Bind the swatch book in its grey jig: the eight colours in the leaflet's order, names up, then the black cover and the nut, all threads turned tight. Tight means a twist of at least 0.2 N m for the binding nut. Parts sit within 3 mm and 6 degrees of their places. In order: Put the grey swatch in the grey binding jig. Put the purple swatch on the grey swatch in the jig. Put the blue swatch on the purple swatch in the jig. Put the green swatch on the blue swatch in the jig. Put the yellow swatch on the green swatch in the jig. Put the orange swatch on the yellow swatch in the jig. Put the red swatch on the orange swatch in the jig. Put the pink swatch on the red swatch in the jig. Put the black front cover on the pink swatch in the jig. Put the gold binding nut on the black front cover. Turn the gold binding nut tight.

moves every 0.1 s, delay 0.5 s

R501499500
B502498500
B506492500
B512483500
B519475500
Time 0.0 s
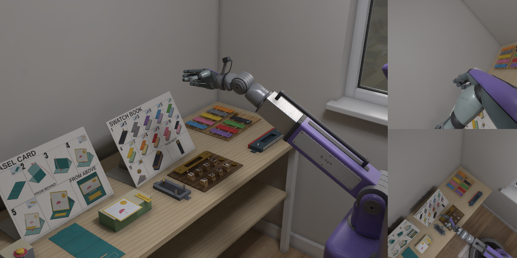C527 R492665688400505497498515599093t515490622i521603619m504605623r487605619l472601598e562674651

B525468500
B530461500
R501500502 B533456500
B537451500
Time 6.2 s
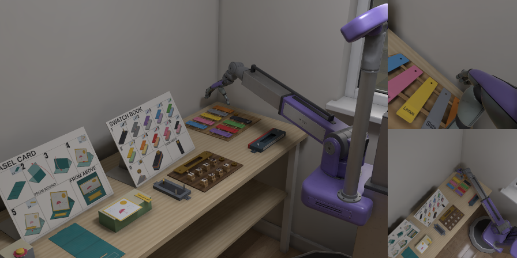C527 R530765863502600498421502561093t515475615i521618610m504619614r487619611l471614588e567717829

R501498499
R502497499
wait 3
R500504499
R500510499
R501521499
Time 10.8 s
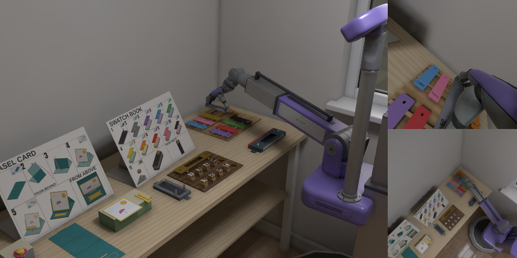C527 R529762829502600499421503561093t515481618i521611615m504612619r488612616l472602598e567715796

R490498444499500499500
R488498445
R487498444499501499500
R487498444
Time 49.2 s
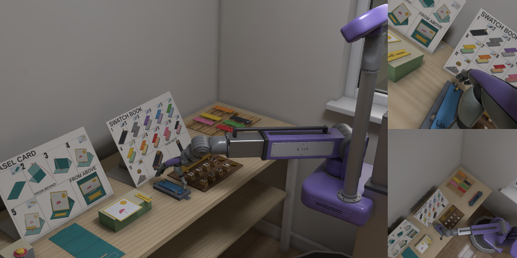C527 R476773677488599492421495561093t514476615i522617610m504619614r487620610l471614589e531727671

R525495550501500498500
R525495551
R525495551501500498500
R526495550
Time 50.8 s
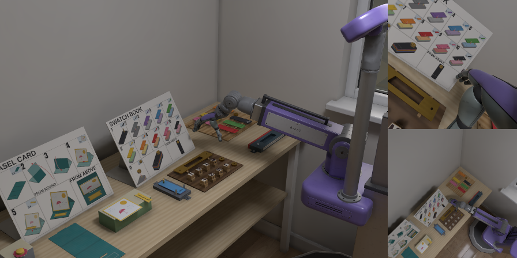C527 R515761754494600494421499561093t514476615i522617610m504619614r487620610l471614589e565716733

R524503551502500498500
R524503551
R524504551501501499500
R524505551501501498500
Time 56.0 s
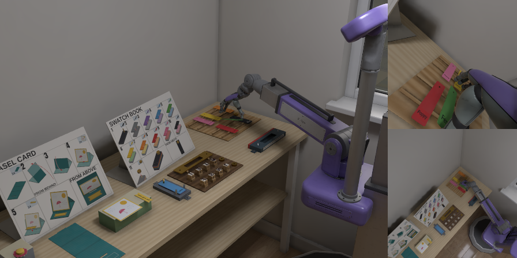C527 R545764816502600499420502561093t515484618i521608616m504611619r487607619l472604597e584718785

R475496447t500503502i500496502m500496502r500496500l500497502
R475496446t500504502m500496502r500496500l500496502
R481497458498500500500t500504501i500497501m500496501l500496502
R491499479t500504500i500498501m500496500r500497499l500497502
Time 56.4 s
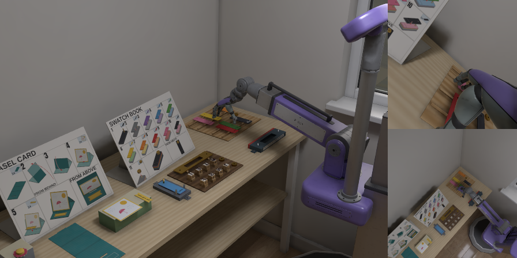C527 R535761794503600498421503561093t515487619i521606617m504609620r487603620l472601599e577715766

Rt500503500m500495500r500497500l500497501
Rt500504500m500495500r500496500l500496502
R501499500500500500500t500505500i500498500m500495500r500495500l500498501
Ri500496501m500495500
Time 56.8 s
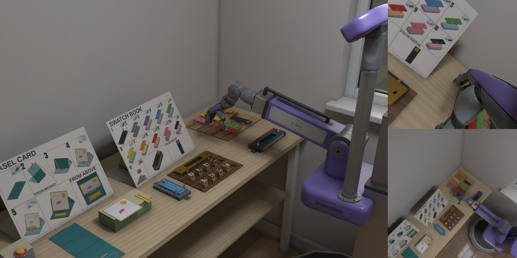C527 R525760775504600498421504562093t515490622i521603619m504605623r487598620l472597601e568714748

Rt500504500i500499500m500495500r500496500l500497501
Rt500504500i500502500m500495500r500495500l500496501
Rt500504500m500495500r500495500
Rt500504500i500501500m500495500r500495500l500499500
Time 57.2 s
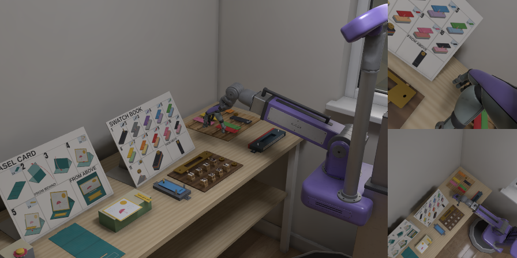C527 R523760769504600497421505562089t515496622i521601620m504598623r488593620l472591603e566714744

Rt500504500i500499500m500495500r500495500l500502500
Rt500504500i500496501m500495500r500495500
Rt500504500i500499500m500495500r500495500
Rt500504500i500501500m500495500r500495500l501497501
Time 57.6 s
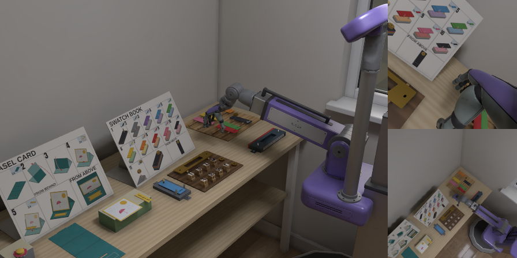C527 R523759769504600497422505562080t515500622i521599620m504593623r488589620l472588604e566713744

Rt500503500i500502499m500495500r500495500l501496501
Rt500503500m500495500r500495500l500496501
Rt500503500i500499500m500495500r500495500l500497501
Rt500503500i500496501m500495500r500495500l500499500
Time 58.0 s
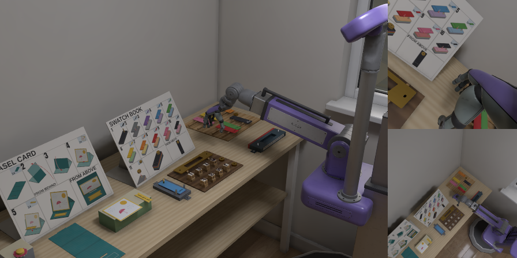C527 R523759769504600497422505562071t515506622i521598621m504585623r488581620l472589604e566713744

Rt500503500i500497501m500495500r500495500l500499500
Rt500503500i500502500m500495500r500495500l500498500
Rt500503500m500495500r500495500l500501500
Rt500503500i500499500m500495500r500495500l500502500
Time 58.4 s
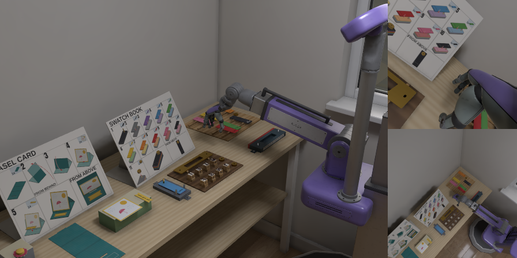C527 R523759769504600497422505562065t515510622i521600620m504579623r488575620l472585605e566713744

Rt500503500i500496501m500495500r500495500l500501500
Rt500503500i500497501m500495500r500495500l500498501
Rt500503500i500503499m500495500r500495500l500496501
Rt500503500i500503499m500495500r500495500
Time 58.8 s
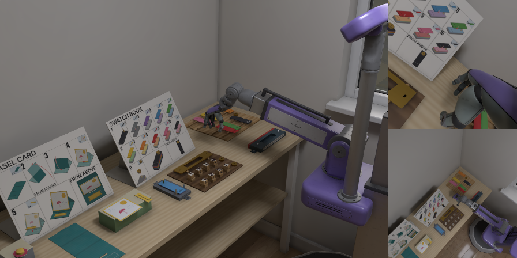C527 R523759769504600497422505562057t515514622i521599621m504573623r488569620l472583606e566713744

Rt500503500i500499500m500495500r500495500l500496501
Rt500504500m500495500r500494500l500496501
Rt500505500i500502500m500495500r500494500l500496501
Rt500505500m500495500r500495500l501495501
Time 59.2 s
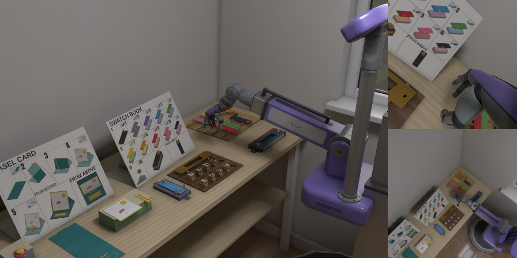C527 R523759769504600497422505562049t515517622i521596621m504566623r488562620l472583606e566713744

Rt500505500m500495500l501495501
Rt500505500i500499501m500495500l500495500
Rt499505500i500496501m500495500l500496500
Rt499505500i500496501l500496500
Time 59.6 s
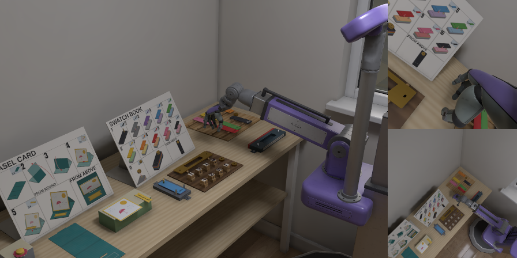C527 R523759769504600497422505562042t515521622i521597621m504560623r488555620l472578607e566713744

Rt500505500i500496501l500494500
Rt500505500i500499501l500494500
Rt500505500i500499501l500495500
Rt500505500i500497501l500495500
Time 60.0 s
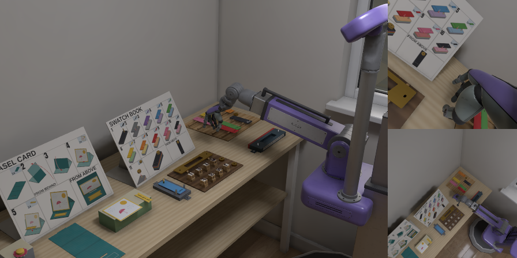C527 R523759769504600497422505562034t516527622i521599621m504553623r488551620l472572608e566713744

Rt500504500i500496501l500495500
Rt500505500i500495501l500495500
Rt500505500i500495501l500495500
Rt500505500i500495501l500495499
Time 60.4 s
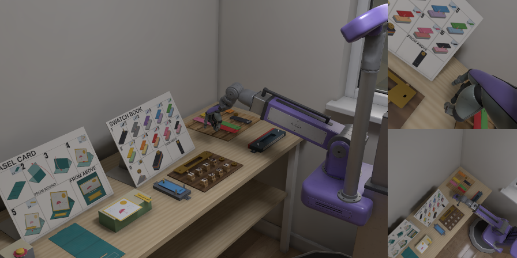C527 R523759769504600497422505562025t515533622i521595622m504551623r488551620l472565608e566713744

Rt500504500i500495500l501495499
hold
Ri500497500l500499500
Ri500495500
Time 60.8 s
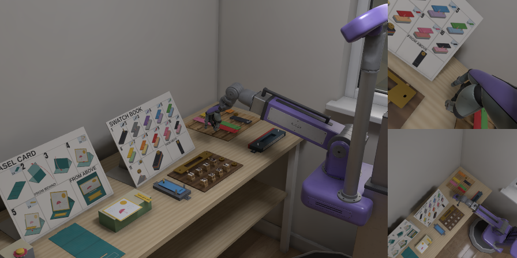C527 R523759769504600497422505562017t515539622i521590623m504551623r488551620l472559608e566713744

Ri500495500
hold
Ri500495500
Ri500495500
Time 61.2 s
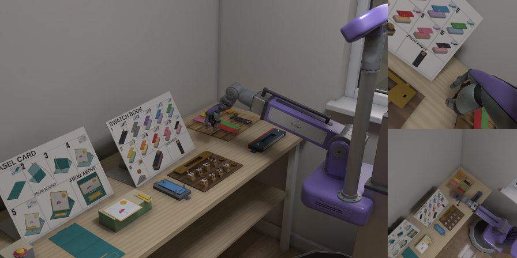C527 R523759769504600497422505562010t515543623i521584623m504551623r488551620l473553607e566713744

Ri500495500
Rt500497499i500491500m500504500r500504500l500503500
Rt500494499i500487500m500508500r500508500l501506501
Rt500487500i500493500m500509500r500510500l500512501
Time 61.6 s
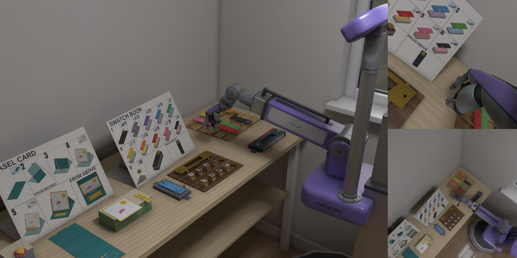C527 R523759769504600497422505562007t515543623i521579623m504551623r488551620l472554607e566713744

Rt500486500i500501500m500511500r500512500l501510501
Rt500486500i500508500m500513500r500513500l500513500
Rt500488500i500509500m500514500r500514500l501509500
Rt500488500i500510500m500509500l500511499
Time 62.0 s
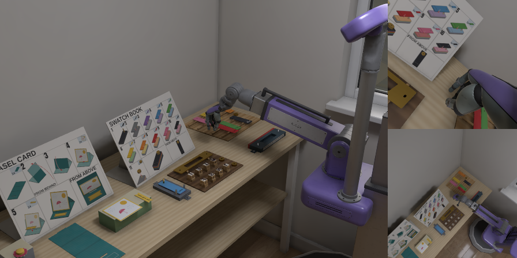C527 R523759769504600497422505562005t515542622i521570623m504554623r488554620l472555607e566713744

Rt500487501i500509500m500510500r500509500l500512498
Rt500489500i500509499m500511499r500511500l499513497
Rt500491500i500512499m500512500r500512500l500509498
Rt500492500i500513499m500513500r500513500l500510497
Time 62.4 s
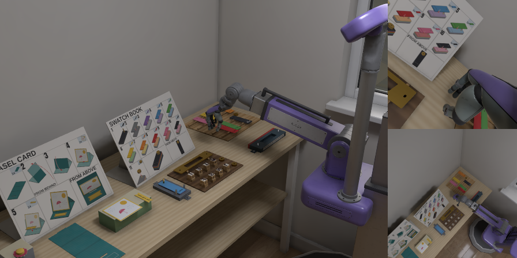C527 R523759769504600497422505562029t515526622i521570624m504569623r488569620l473570608e566713744

Rt500489500i500512498m500512500r500512500l500510496
Rt500487500i500510498m500512500l500509496
R501500502t500500499i500498500m500498499r500498499l500499500
R505501510t500501499i500499500m500498499r500499499l500499500
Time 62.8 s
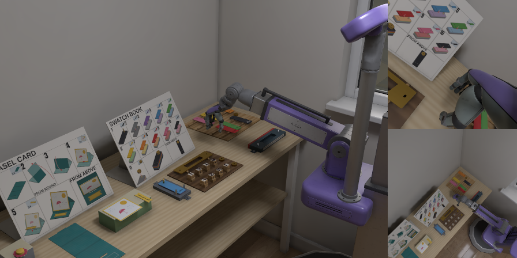C527 R523759769504600497422505562056t515511623i521582623m504583623r488583620l472585606e566713744

R509502520t500498500i500502500m500501500r500503500l500502499
R515505535t500492500i500507498m500508500r500509500l500505498
R520507547t500490500i500509497m500510500r500510500l500506497
R523508553501500501500t500490498i500510496m500511498r500510498l500506496
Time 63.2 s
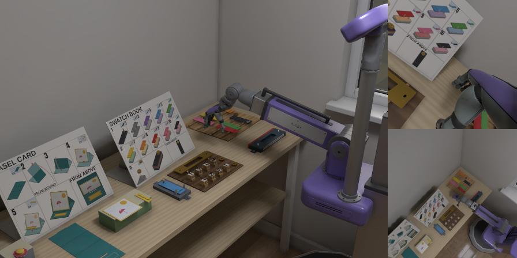C527 R523759769504600497422505562084t515498623i521597621m504598623r488596620l472596601e566713744

R523508554t500489496i500511494m500511496r500510496l499510494
R523508553501499501500t501489495i500513493m500511495r500507496l500508495
R523508554t500488495i500510493m500511493r500509494l500509493
R523508553501500501500m500507495r500508495l500506495
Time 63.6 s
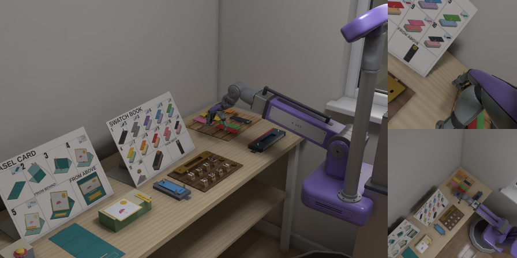C527 R527761779504600497421505562089t515495622i521599621m504600623r488600620l472598601e568714750

R522510552502500501500t498496498r500506496l499505495
R518518541t499499499
R513524528
R507522514
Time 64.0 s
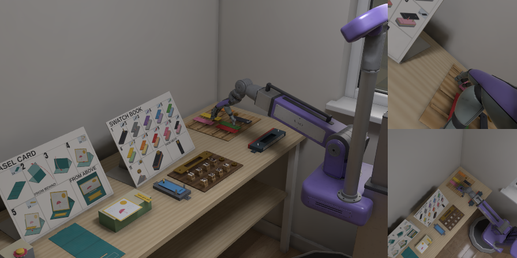C527 R536765801503600497421504561093t516481618i521614613m504614618r487612615l472608594e575718769

R503515505
R500507500
R500502499
hold
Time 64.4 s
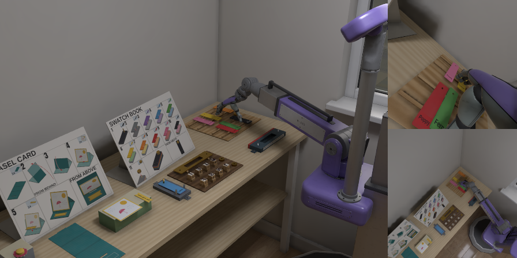C527 R544771820502600498420502561093t514476615i521617610m504619614r487619611l471614589e582722786

hold
R500505499
R500511499
R500514499
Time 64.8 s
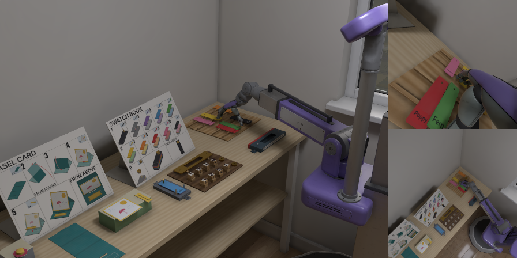C527 R545777823502600499421502561093t515476615i521617610m504619614r487619611l471614589e583728789

R500513500
R500508500
hold
hold
Rt500502500i500498501m500499501r500499501l500498502
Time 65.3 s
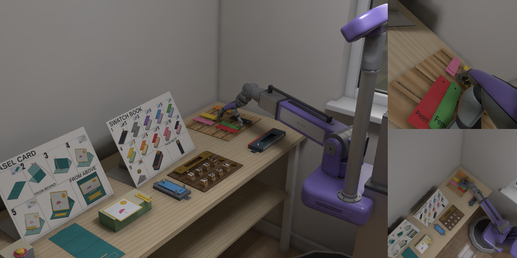C527 R545779822502600499421502561093t515476615i521617610m504619614r487619611l471614589e583730789

Rt500505502i500495504m500495504r500496503l501495504
Rt500505502i500496503r500496503l501495504
Rt501504502i500495503m500495503r500495503l500495504
Rt501500500i500499500m500494503r500495503l500495504
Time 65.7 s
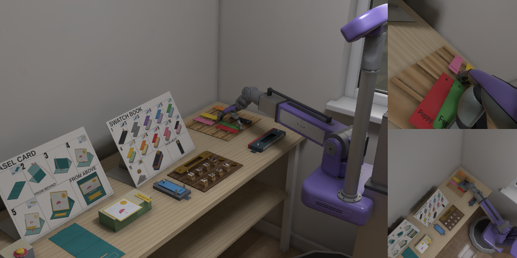C527 R545783822502600499421502561093t515476615i521617610m504619614r487619611l471614589e583733789

Rt500497499m500495503r500495503l500495504
Rt500500499i500499501m500501500r500495503
Rt500507502i500497502m500501499
Rt500506502m500499499r500499500
Rt500506502i500496502m500497501r500498501l500499501
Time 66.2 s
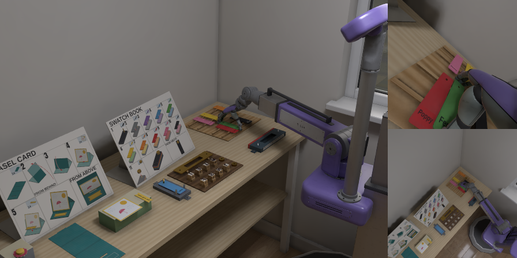C527 R545783822502600499421502561093t515480617i521614613m504614618r487615614l472609593e583733789

Rt499503501i500495502
hold
Rt498502501r501496502
hold
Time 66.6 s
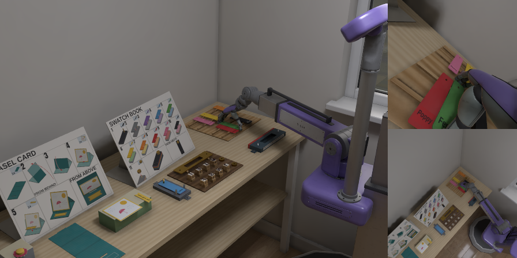C527 R545783822502600499421502561093t515479616i521612614m504613619r487610617l472604597e583733789

R501495500r500495502
R501486500
R500472498
R498458494i500499500
R493457482t498503501
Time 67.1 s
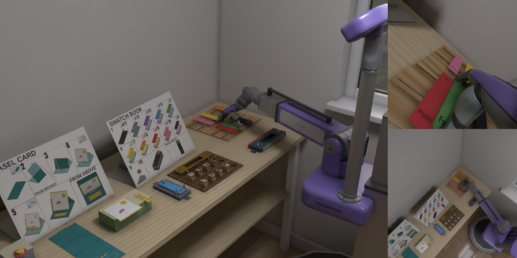C527 R545783822502600499421502561093t516481618i521612614m504612619r488611617l472603598e583733789

R486467466
R481480455t498503500r501495502
R479488449
R478492448499499500500
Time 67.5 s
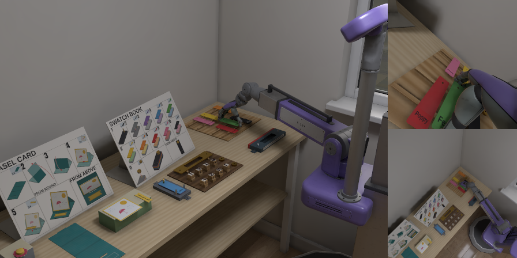C527 R545775822502600499421502561093t516481618i521609616m504612619r487610617l472602598e583728789

R478493447
R477494447
R477495447t497501500m501496501r501494502
R477496447
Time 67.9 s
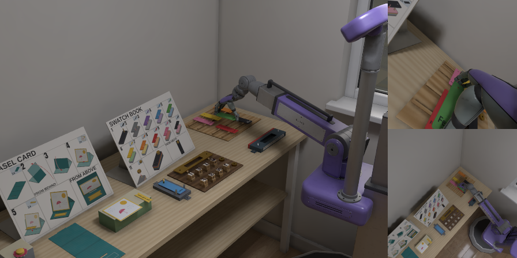C527 R538763808502600499421502561093t515481618i521609615m504612619r487610617l472602598e579717778

R477496448499499500500
R477497448
R477498448499499500500
R476499448
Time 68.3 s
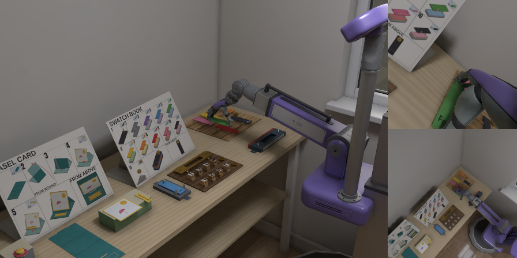C527 R530761789502600499420502560093t516482618i521609615m504613619r487611617l472602598e572715760

R476499448499499500500
R477500448
R477500449499499500500
R476501449
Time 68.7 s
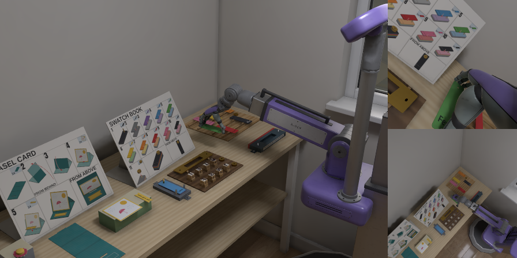C527 R519760765502600498420503560093t516482618i521609615m504612619r487610617l472602598e564714743

R476501448499499500500
R477502449
R476502449499499500500
R476503450
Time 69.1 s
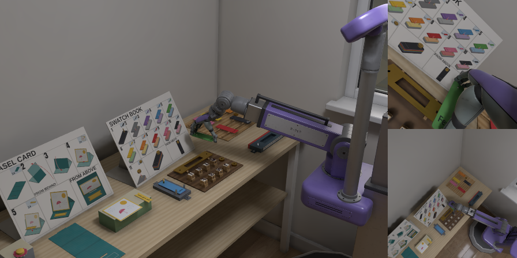C527 R508760744503600498420503559093t516482618i521609615m504612619r487610617l472602598e556714726

R476503449
R477504449
R476505448
R475505449499499500500
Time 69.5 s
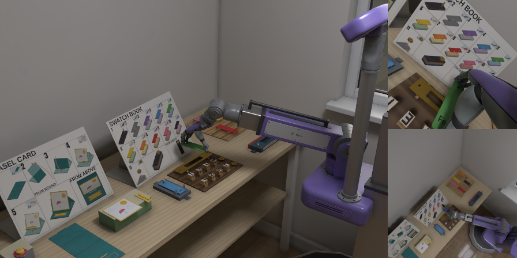C527 R498761723503600498419504559093t516482618i521609615m504612619r487610617l472602598e547714709

R475505450
R478507454
R482510461
R488512474
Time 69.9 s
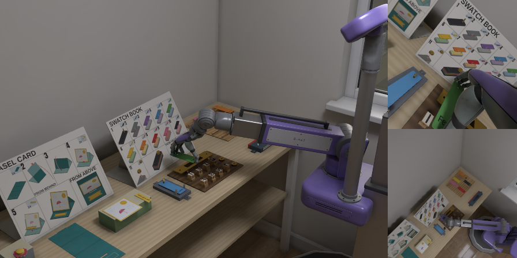C527 R488763702504600498419504558093t516482618i521609615m504612619r488610617l472602598e537715692

R495511489
R500508498
hold
hold
